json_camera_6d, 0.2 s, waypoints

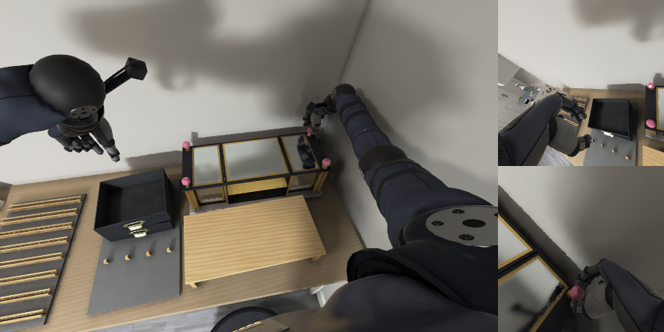R 253 -152 912, 4 69 73, -36 -67 65, 23, tips 15 27 125, 24 65 126, 7 65 125, -10 40 66, -22 39 59. L -297 -31 472, 0 62 78, 82 45 -35, 29, tips 15 -25 124, 24 -68 125, 7 -69 125, -10 -40 66, -21 -39 60. Base. Head -25 52. Camera 827, 0 -62 -79
{"right": {"position": [0.253, -0.152, 0.912], "rotation": [-0.934, 0.283, -0.219, -0.356, -0.669, 0.653], "gripper": 0.023, "thumb": [0.015, 0.027, 0.125], "index": [0.024, 0.065, 0.126], "middle": [0.007, 0.065, 0.125], "ring": [-0.010, 0.040, 0.066], "little": [-0.022, 0.039, 0.059]}, "left": {"position": [-0.297, -0.031, 0.472], "rotation": [0.567, -0.645, 0.512, 0.824, 0.446, -0.350], "gripper": 0.029, "thumb": [0.015, -0.025, 0.124], "index": [0.024, -0.068, 0.125], "middle": [0.007, -0.069, 0.125], "ring": [-0.010, -0.040, 0.066], "little": [-0.021, -0.039, 0.060]}, "base": [0.000, 0.000, 0.000], "head": [-0.443, 0.907]}

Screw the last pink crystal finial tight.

{"right": {"position": [0.252, -0.152, 0.913], "rotation": [-0.990, 0.111, -0.086, -0.140, -0.713, 0.687], "gripper": 0.005, "thumb": [0.018, 0.054, 0.115], "index": [0.022, 0.051, 0.121], "middle": [0.005, 0.053, 0.121], "ring": [-0.010, 0.040, 0.063], "little": [-0.021, 0.039, 0.057]}, "left": {"position": [-0.297, -0.031, 0.472], "rotation": [0.567, -0.645, 0.512, 0.824, 0.446, -0.351], "gripper": 0.029, "thumb": [0.015, -0.025, 0.124], "index": [0.023, -0.068, 0.125], "middle": [0.006, -0.068, 0.125], "ring": [-0.010, -0.040, 0.065], "little": [-0.021, -0.039, 0.060]}, "base": [0.000, 0.000, 0.000], "head": [-0.442, 0.907]}
